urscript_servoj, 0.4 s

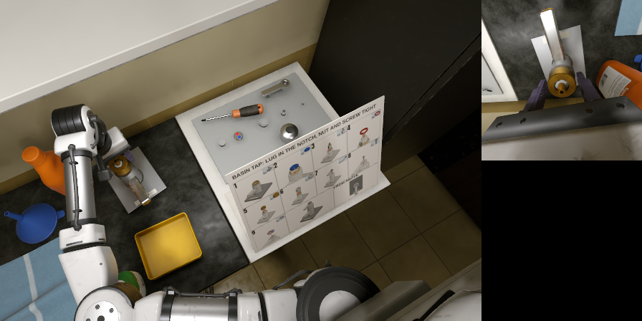R joints -68 93 84 83 -93 -97 156, 761 252 125, -1 -2 -100, -14 99 -2, 57. Torso joints 666. Base. Camera 339 104 871, 34 -17 -92, -48 -88 -1
servoj([-1.1806, 1.6171, 1.4635, 1.4522, -1.6231, -1.6867, 2.7194])
rq_move(123)
set_torso([0.666])
set_base([0.000, 0.000, 0.0000])

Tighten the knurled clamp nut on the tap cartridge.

servoj([-1.1853, 1.6279, 1.4777, 1.4490, -1.6460, -1.6669, 1.8129])
set_base([0.000, 0.000, -0.0001])
